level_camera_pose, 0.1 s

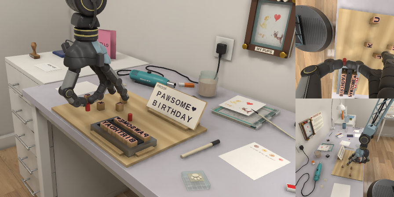R -148 331 750, -1 100 0, 70 0 71, 5, tips 0 -16 158, 30 111 167, 0 12 160, -30 111 168. Base. Camera 399, 2 38 92, 100 -5 0
R463583438499600500570500571005t500500500i500500500m500500500r500500500 B500500500

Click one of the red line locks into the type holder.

R472583430500600500570500571000t500503498i500499500m500497498
